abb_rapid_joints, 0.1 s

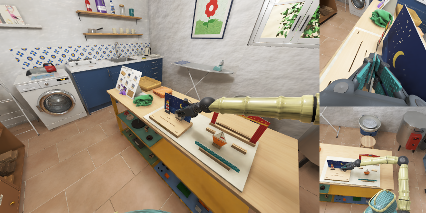R joints 113 12 65 100 109 18 -1, 701 314 115, 15 74 -65, 99 -16 3, 2. Torso joints 505. Base. Camera 122 54 574, 67 50 -54, 60 -80 0
MoveAbsJ [112.7,11.5,65.0,100.0,108.6,18.5,-0.9], vmax, fine, tool0;
g_MoveTo 2.1;
Set_torso [504.9];
Set_base [0.0,0.0,0.0];

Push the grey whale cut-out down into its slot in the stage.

MoveAbsJ [112.6,11.1,64.4,99.7,108.3,17.7,-0.6], vmax, fine, tool0;
g_MoveTo 0.0;
